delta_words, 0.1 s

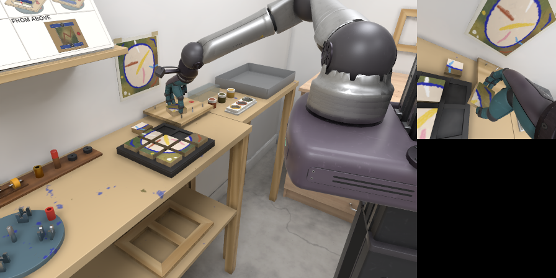R -107 418 985, 2 100 6, -54 -4 84, 51, tips 15 13 124, 24 79 125, 6 79 125, -10 42 56, -22 42 51. Base. Camera 1385, 1 49 87, 100 -2 0

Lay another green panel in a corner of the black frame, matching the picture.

R left 38 down 20 near 24 tipaway 1 ccw 19 close 15t501519497i499491499m500490498r500500500l500500500 B500500500
